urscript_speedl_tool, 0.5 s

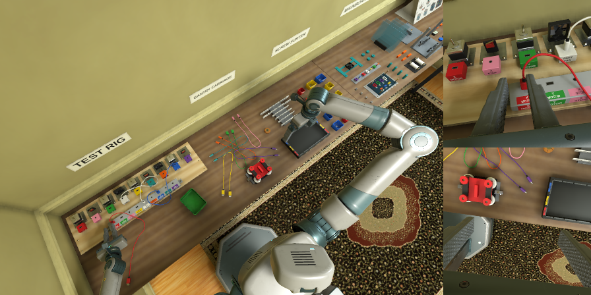R 358 949 498, 0 100 0, 81 0 59, 128. L -589 1254 80, -49 57 66, 82 3 58, 28. Base. Camera 1353, 0 92 40, 100 0 0

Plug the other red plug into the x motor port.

speedl(in_tool([0.000, 0.000, 0.000, 0.00, 0.00, 0.00]), a=5) # right
rq_move(0) # right
speedl(in_tool([0.029, -0.010, -0.106, -0.02, -0.62, 0.12]), a=5) # left
rq_move(194) # left
set_base([0.000, 0.000, 0.000])
